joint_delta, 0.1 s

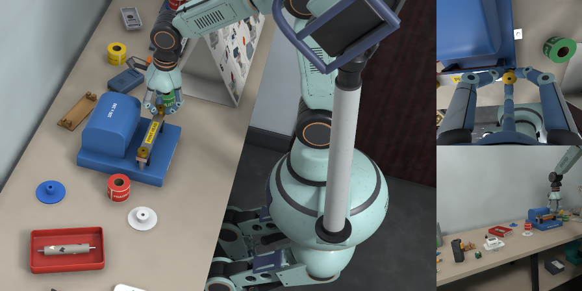R joints 1 1 118 1 50 129, 367 -6 107, 0 0 -100, -65 -76 0, 22, tips 0 -19 146, 16 9 146, -17 9 145. Torso joints 166. Camera 182 1252 1354, 1 -68 -73, -98 -16 13

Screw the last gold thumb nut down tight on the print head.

R500498499500502793485t500509496i491495496m508495495
